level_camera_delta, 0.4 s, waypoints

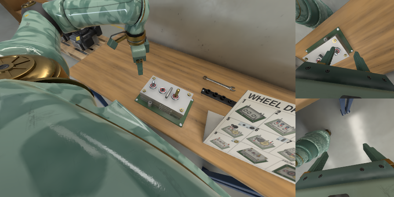R 445 409 -355, 0 100 0, 77 -1 -64, 110. L -40 322 353, 1 100 0, -22 0 97, 60. Base. Head 40 60. Camera 538, 0 87 50, 100 0 0

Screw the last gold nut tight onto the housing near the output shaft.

R500500500500500500500 L454481576501470501500 B500500500
